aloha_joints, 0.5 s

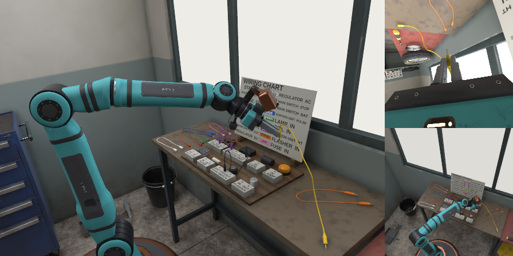R joints 55 -11 112 -45 37 57, 346 -576 250, 6 -82 -56, 100 7 0, 9. Base. Camera -547 -692 658, 83 40 -39, 40 -91 -10
[0.963, -0.197, 1.949, -0.784, 0.643, 0.997, 0.09, 0.000, 0.000, 0.000]

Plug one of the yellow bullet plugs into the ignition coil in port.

[0.706, -0.149, 2.065, -1.050, 0.738, 1.430, 0.00, 0.000, 0.000, 0.000]
